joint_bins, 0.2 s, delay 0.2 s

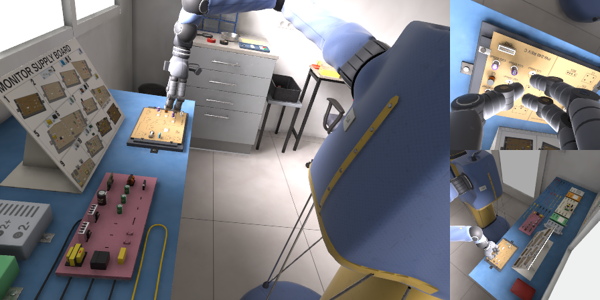R joints 119 64 -119 120 -71 12 30, 653 -367 76, 7 18 -98, -43 89 13, 2, tips 0 -13 176, 15 16 178, -15 6 175. Torso joints 577. Camera 428 577 531, 0 -84 -53, -98 -11 17

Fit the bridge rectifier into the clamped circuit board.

126 113 129 133 134 130 92 37 128 128 129 128 128 128 128 129 128 130
